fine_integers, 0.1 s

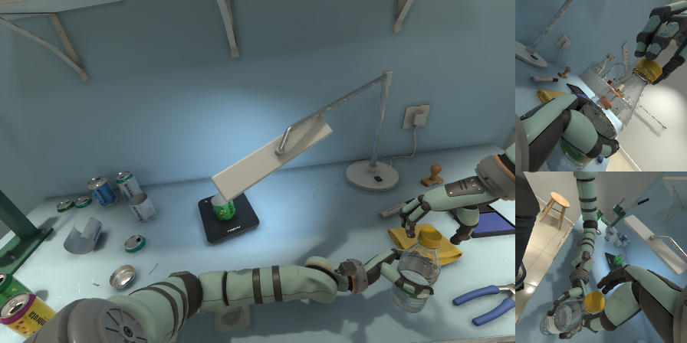R 530 74 218, -1 0 -100, -34 94 0, 48, tips 12 9 104, 18 70 105, 4 70 105. L 535 56 103, 14 -99 1, -99 -14 -1, 39, tips 13 -14 104, 18 -66 105, 4 -65 105. Camera 164 65 566, 54 63 -56, 69 -71 -14
52954,7410,21823,5382,-30904,-38,4797,1242,910,10427,1804,6976,10524,355,6958,10527,53450,5611,10274,13069,-11391,13221,3851,1313,-1425,10376,1763,-6585,10462,393,-6487,10487

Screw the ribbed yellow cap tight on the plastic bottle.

52946,7390,21681,5345,-30915,-28,4772,1249,916,10462,1798,6988,10590,358,6978,10531,53431,5645,10226,13062,-11383,13224,2363,1309,-2740,10174,1705,-5494,10336,394,-6014,10395
